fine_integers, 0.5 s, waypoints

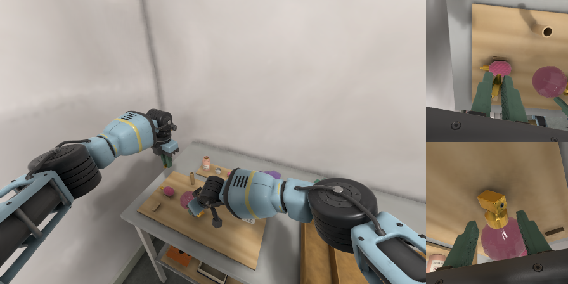R 514 145 54, 30 37 -88, -79 61 -1, 52. L 627 296 161, 0 1 -100, -39 -92 -1, 13. Base. Camera 116 15 649, 81 13 -57, 16 -99 0
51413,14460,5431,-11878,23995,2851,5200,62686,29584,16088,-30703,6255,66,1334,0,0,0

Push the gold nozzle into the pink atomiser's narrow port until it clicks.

52093,15357,3278,-11840,23966,2849,5200,62684,29550,16124,-30704,6259,61,0,4,28,3
